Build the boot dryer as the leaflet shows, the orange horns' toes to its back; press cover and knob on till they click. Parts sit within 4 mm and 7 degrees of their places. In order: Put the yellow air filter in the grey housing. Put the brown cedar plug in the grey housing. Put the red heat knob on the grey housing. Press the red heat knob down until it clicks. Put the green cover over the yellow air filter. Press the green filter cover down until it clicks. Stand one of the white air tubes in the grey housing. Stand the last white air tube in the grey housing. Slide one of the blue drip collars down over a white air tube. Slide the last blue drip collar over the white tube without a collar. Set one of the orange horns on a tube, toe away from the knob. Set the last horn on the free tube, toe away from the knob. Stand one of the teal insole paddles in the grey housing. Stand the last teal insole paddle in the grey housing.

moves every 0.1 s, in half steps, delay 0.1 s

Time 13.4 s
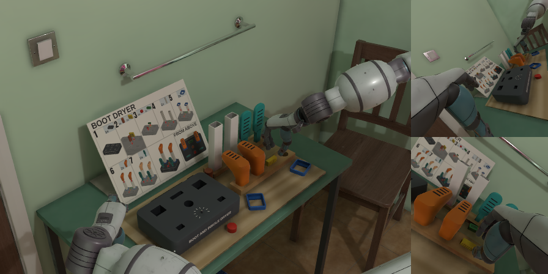C535 R567774620496600504429495570028t522534653i530582654m506583655e694676617 L451743484500590543501543410119t522514652i530370654m506370654e547707390

hold
hold
R492504493
R483508486 L499500502
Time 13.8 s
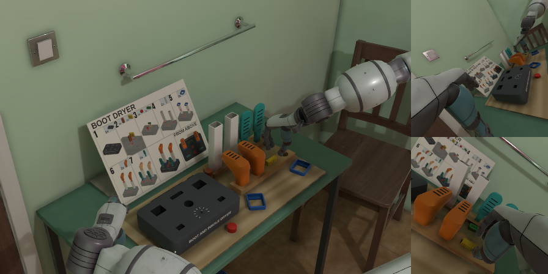C535 R567774620496600504429495570029t522534653i530582654m506583655e694676617 L451743484500591542501542409119t522514652i530370654m506370654e547708390

R482520486
R487532489
R493534496
R498528499
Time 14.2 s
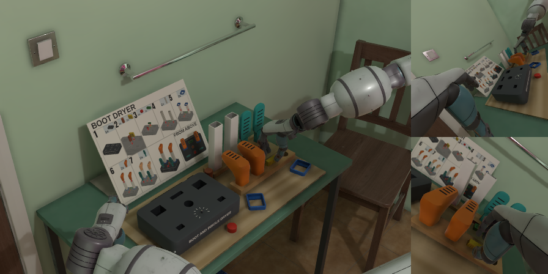C535 R564779617496600504429495570029t522534653i530582654m506583655e690680616 L450743484500591542501542409119t522514652i530370654m506370654e547708390

R502516501
hold
hold
Rt500503500i500499500m500498500
Rt500506500i500496500m500495500
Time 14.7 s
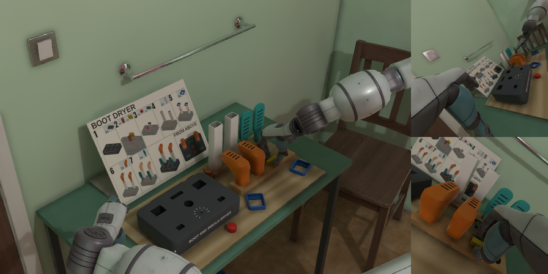C535 R564782617496600504429494570029t522534653i530582654m506583655e689682615 L451743484500591542501542409119t522514652i530370654m506370654e547708390

Rt500506500m500495500
Rt500505500i500495500m500495500 L500500500
Rt500505500i500495500m500495500
Rt500505500i500495500m500495500
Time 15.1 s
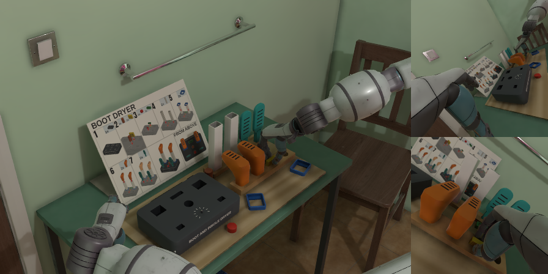C535 R564782617496600504429494570018t522540653i530578654m506578655e689682615 L451743484500591542501542409119t522514652i530370654m506370654e547708390

Rt500505500i500495500m500495500
Rt499500500i500495500m500499500
Rt501511496i500494498m500497498
Rt502523492i500488495m500493497
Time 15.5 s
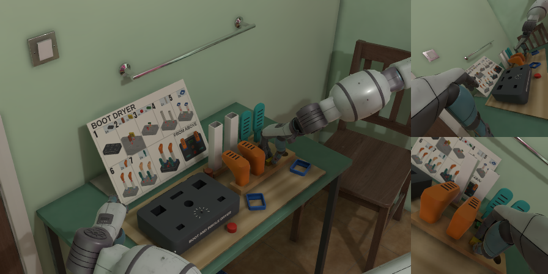C535 R564782617496600504429494570011t522542654i530574655m506574655e689682615 L450743484500591542501542409119t522514652i530370654m506370654e547708390

R500498500t504532487i499483492m500490495
R500484500t503529488
R500470500t503529488i500481492m501489495
R500454500
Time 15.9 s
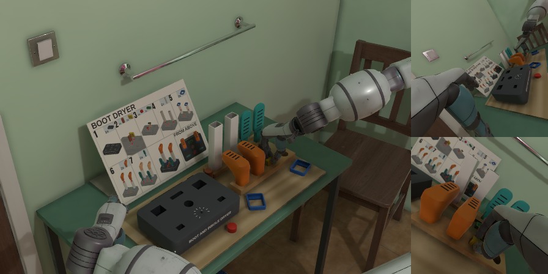C535 R564780617496600504429495570007t522545653i529573654m505573654e689681615 L450743484500591542501542409119t522514652i530370654m506370654e547708390

R500442500e508470509
R499422497
R497406497
R490400486
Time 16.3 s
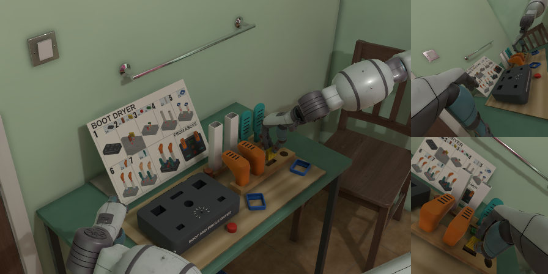C535 R564768617496600504429494570007t522545653i531573654m506573654e692675617 L450743484500591542501542409119t522514652i530370654m506370654e547708390

R481404473
R466420455e469484505
R451442438e446498499
R438474425e427518493
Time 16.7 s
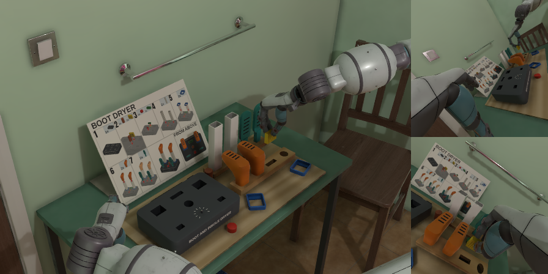C535 R560747611496600504429494570007t522545653i531573654m506573654e690670618 L451743484500591542501542409119t522514652i530370654m506370654e547708390

R431500421e416530486
R428518422e409536481
R425516427e409536477
R421518432e407534470
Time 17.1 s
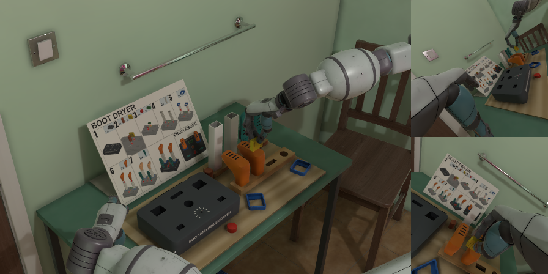C535 R545746595496600504429495570007t522545653i531573654m506573654e673676616 L450743484500591542501542409119t522514652i530370654m506370654e547708390

R416518435e406532465
R412516440e405528461
R412520442e409526458
R408516447e410522454
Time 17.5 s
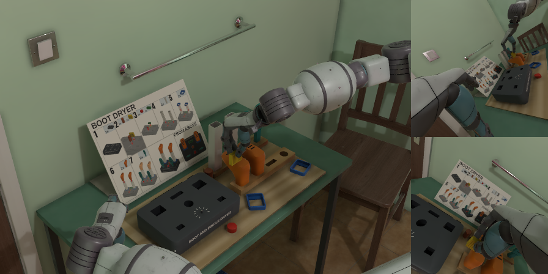C535 R527750581497600504429495570007t522545653i531573654m506573654e652683608 L451743484500591542501542409119t522514652i530370654m506370654e547708390

R407514451e411518450
R407518455e415518445
R405518457e416514441
R404514460501498503500e417510437
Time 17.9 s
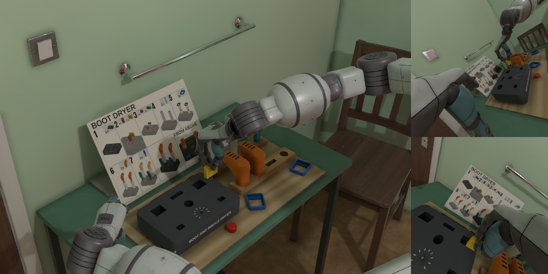C535 R504754569497600504429495570007t522545653i531573654m506573654e627687594 L451743484500591542501542409119t522514652i530370654m506370654e547708390

R405518463e420510434
R419524470e434510439
R438530478e450512448
R468532490e474512469
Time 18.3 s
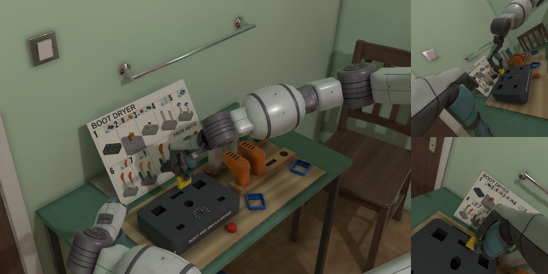C535 R487758562497600504428495569007t522545653i531573654m506573654e615689583 L450743484500591542501542409119t522514652i530370654m506370654e547708390

R490532499499500502500
R501520504
hold
R502500501
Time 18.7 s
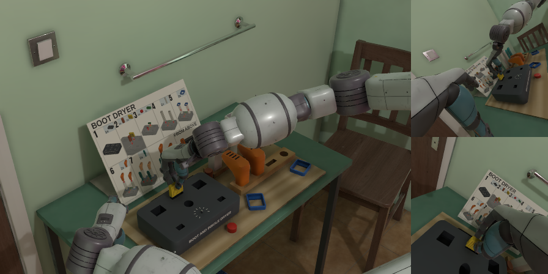C535 R482764560496600503428495569007t522545653i531573654m506573654e611691578 L450743484500591542501542409119t522514652i530370654m506370654e547708390

hold
hold
hold
hold
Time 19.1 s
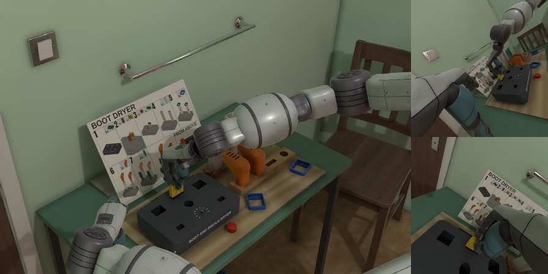C535 R482764560496600503428495569007t522545653i531573654m506573654e611691578 L450743484500591542501542409119t522514652i530370654m506370654e547708390

R502502501503500503500
R502504501507502504500
R502510501507502504500
R501510498505500504500
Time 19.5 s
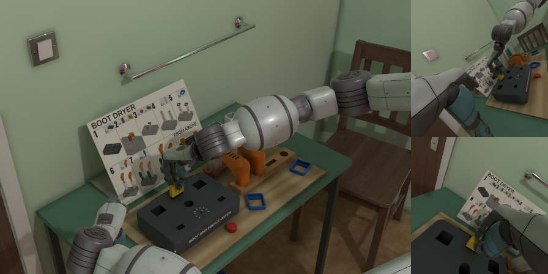C535 R483764561494600507429491570007t522545653i531573654m506573654e612692578 L451743484500591542501542409119t522514652i530370654m506370654e547708390

R501514498504500501500t504528488i498481492
R500514500
R500518500
R500522500
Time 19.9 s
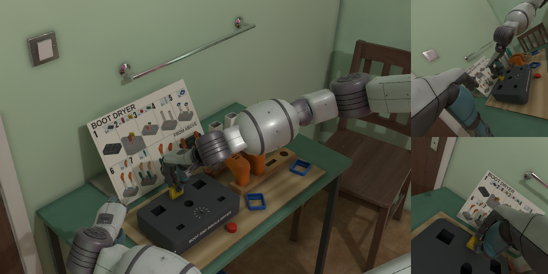C535 R482767561493599509429489569007t522545653i530573654m506573654e612693577 L450743484500591542501542409119t522514652i530370654m506370654e547708390

R502528501
R500532500
R499534502
R499530502
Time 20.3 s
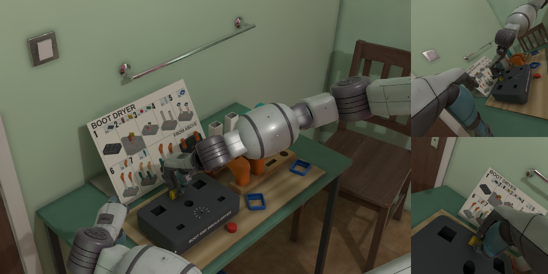C535 R483771560493599509429489569007t522545653i529573654m506573654e612695576 L451743484500591542501542409119t522514652i530370654m506370654e547708390

R500516500
R500506500t503529489i500481493
R500504500e499494502
hold
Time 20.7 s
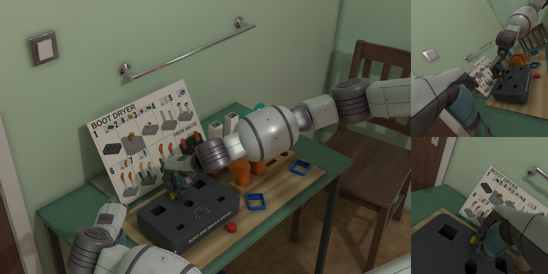C535 R483773561493599509429489569007t522545653i530573654m506573654e612696575 L451743484500591542501542409119t522514652i530370654m506370654e547708390

hold
hold
R500512500
R500518500498498499500
R500524500
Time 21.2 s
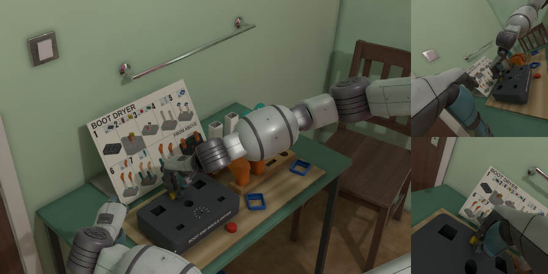C535 R483773561492599509429488569007t522546653i530573654m506573654e612695575 L451742484499591542501542409119t522514652i530370654m506370654e547708390

R499528502
R500530500499500497500
hold
R501524503
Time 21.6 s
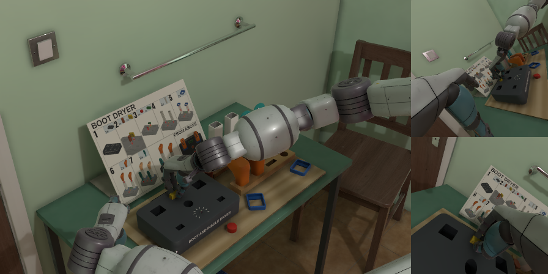C535 R482773560493599507429490569007t522546653i530574655m506574654e612696575 L451743484500591542501542409119t522514652i530370654m506370654e547708390

R501516503
R501512503
R500508500
hold
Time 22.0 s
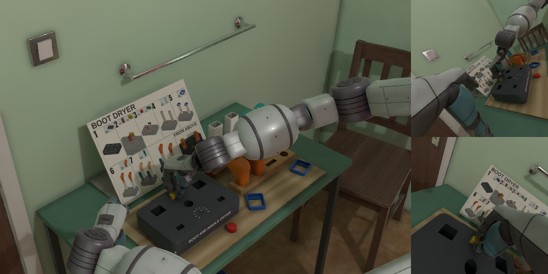C535 R482773561493600507429490569007t522546653i530574655m506574654e612696575 L451743484500591542501542409119t522514652i530370654m506370654e547708390

R500508500
hold
hold
hold
hold
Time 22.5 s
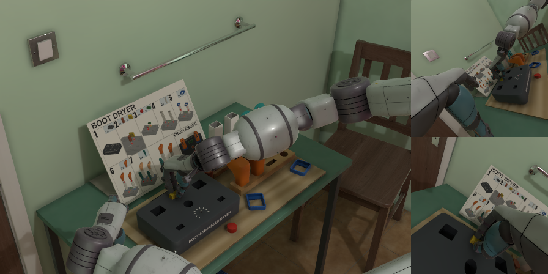C535 R482773561493599507429490569007t522546653i530574655m506574655e612696575 L451742484499591542501542409119t522514652i530370654m506370654e547708390

Rt501515495i499490497m500494498
Rt500501500i500499500m500499500
Rt500499500i500501500m500501500
hold
Rt500499500i500501500m500501500
hold
Rt500494500i500504499m500505499
Rt500488500i500509499m500509499
Rt499482500i500511499m500511499
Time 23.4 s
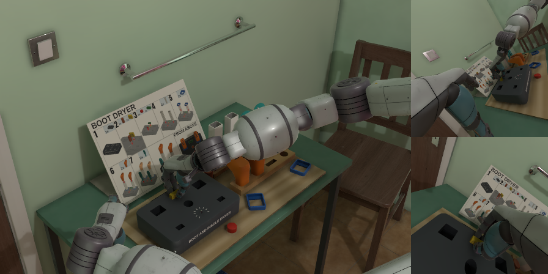C535 R482773561493599507429490569014t522544652i530578654m506578654e612696575 L451743484499591542501542409119t522514652i530370654m506370654e547708390

Rt499477500i500511500m500510500
Rt499476500m500507500
Rt499480501
Rt499485501
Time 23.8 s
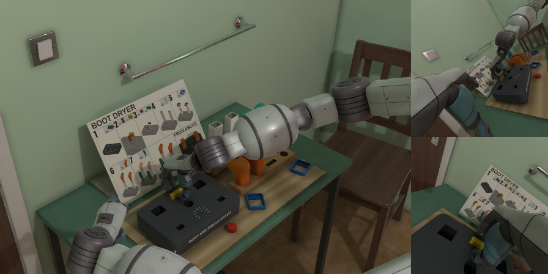C535 R482773561493600507429490569045t522524651i530590654m506590654e612696575 L451743484499591542501542409119t522514652i530370654m506370654e547708390

hold
Rt499492501
Rt500500501
Rt501504501
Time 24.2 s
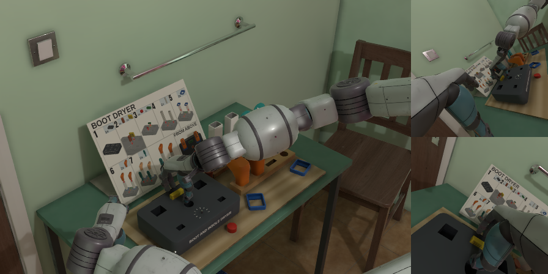C535 R483773561494600507429491569055t520515652i530591654m506591654e612696575 L451743484500591542501542409119t522514652i530370654m506370654e547708390

Rt501506501
R500498500t501507501
R499486502t501508500
R503474509500498500500t501508500
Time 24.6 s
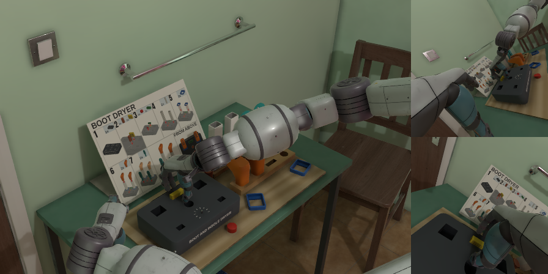C535 R483772561494600507428490569050t521520654i530591654m506591654e612696575 L451743484500591542501542409119t522514652i530370654m506370654e547708390

R514464521498496499500t500504500e517478533
R530470543498494499500e533476547
R545488567497492497500e551484556
R554502580496490494500e561488558
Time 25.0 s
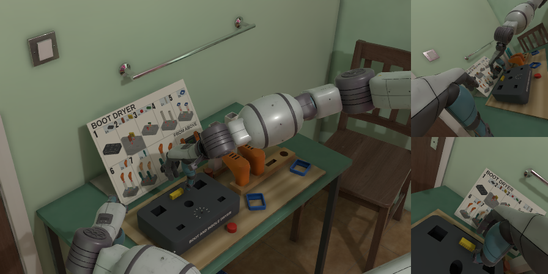C535 R488766569494600506425492566045t522525654i530591654m506591654e619691585 L450742484499590543501543410119t522514652i530370654m506370654e547708390

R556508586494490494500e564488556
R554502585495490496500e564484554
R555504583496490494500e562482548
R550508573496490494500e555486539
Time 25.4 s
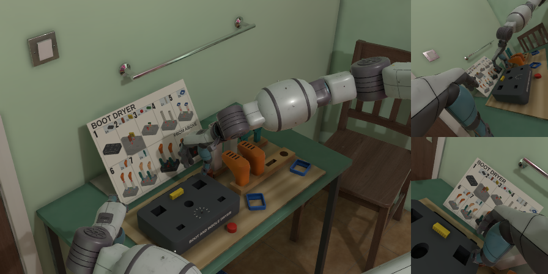C535 R499766585497600503421496561045t521526654i530591654m506591654e630689594 L450743484500591542501542409119t522514652i530370654m506370654e547708390

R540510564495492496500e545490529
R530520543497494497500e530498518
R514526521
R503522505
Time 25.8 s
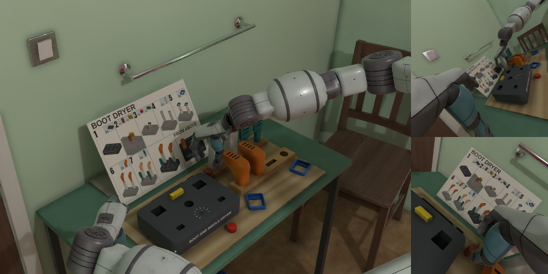C535 R507769597500600500418500557045t521526654i530591654m506591654e639687601 L451743484500591542501542409119t522514652i530370654m506370654e547708390

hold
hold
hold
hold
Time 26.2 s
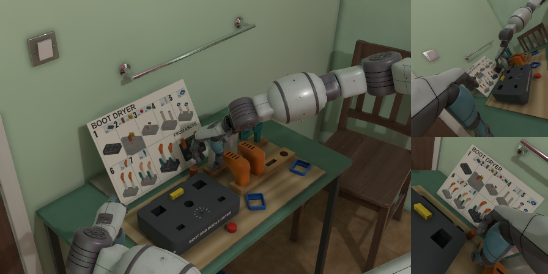C535 R507771597500600500418500557045t521526654i530591654m506591654e640688601 L450743484499591542501542409119t522514652i530370654m506370654e547708390

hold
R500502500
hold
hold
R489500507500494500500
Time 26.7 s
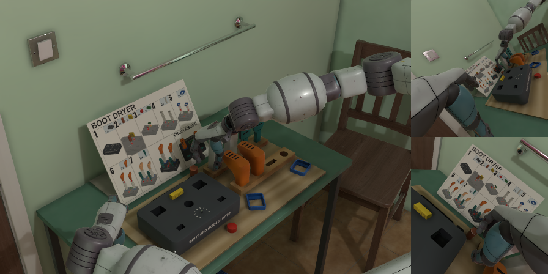C535 R507771597500600500418500557045t521526654i530591654m506591654e640688601 L450743484500591542501542409119t522514652i530370654m506370654e547708390

R475498517500488500500
R462496526500482500500
R455498529500480500500
R462502526500484500500
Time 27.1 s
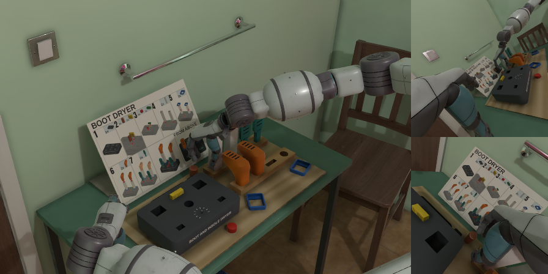C535 R503771601500600500413500550045t521526654i530591654m506591654e636687599 L451743484499591542501542409119t522514652i530370654m506370654e547708390

R475504517500488500500
R489502509
hold
hold
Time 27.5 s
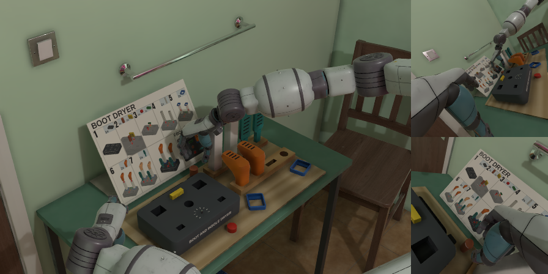C535 R497771605500600500409501541045t521526654i530591654m506591654e631686597 L450743484500591542501542409119t522514652i530370654m506370654e547708390

hold
hold
R495506490
R490514478e489502490
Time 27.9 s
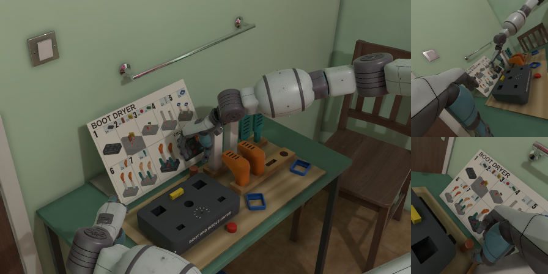C535 R497771605500600500409500542045t521526654i530591654m506591654e631686597 L450743484500591542501542409119t522514652i530370654m506370654e547708390

R490530478e485508487
R493538489
R499544496
R498532499
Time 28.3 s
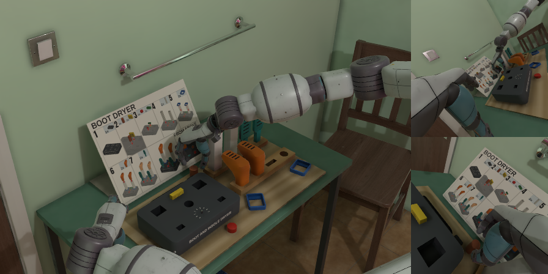C535 R495778601500600500409500542045t521526654i530591654m506591654e628690593 L451743484500591542501542409119t522514652i530370654m506370654e547708390

R500516500
hold
hold
hold
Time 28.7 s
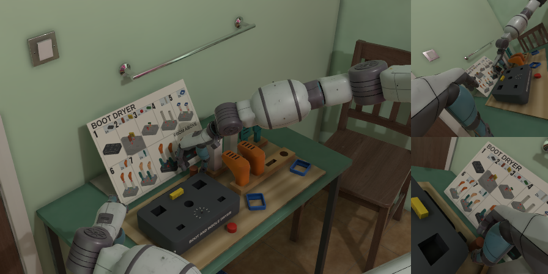C535 R495781601500600500409500542045t521526654i530591654m506591654e628691592 L450743484500591542501542409119t522514652i530370654m506370654e547708390

Rt500503499m500499500
Rt500506499i499496500m500496500
Rt500505500
Rm500496500
